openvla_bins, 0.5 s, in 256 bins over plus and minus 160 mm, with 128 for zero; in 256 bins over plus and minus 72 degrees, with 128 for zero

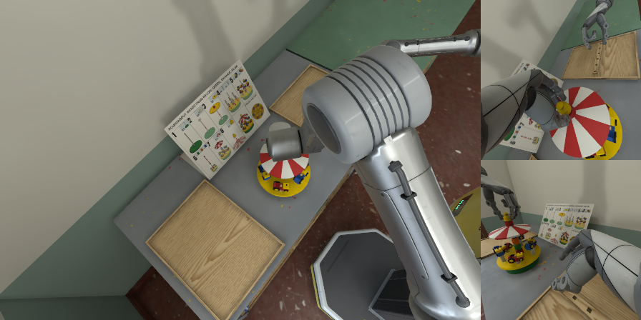R 366 -224 1007, -21 87 44, -96 -27 7, 29, tips 13 20 134, 17 81 136, 7 47 80, -11 43 71. L 145 -43 860, 14 45 88, 3 89 -46, 32, tips 15 -27 134, 26 -75 135, 6 -75 135, -11 -43 71. Base. Camera 1013, -13 -44 -89

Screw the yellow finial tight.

128 128 128 128 128 128 69 128 128 128 128 128 128 128 128 128 128 128 128 128 128 128 128 128 129 53 128 124 128 128 133 128 128 133 128 128 128 128 128 128 128
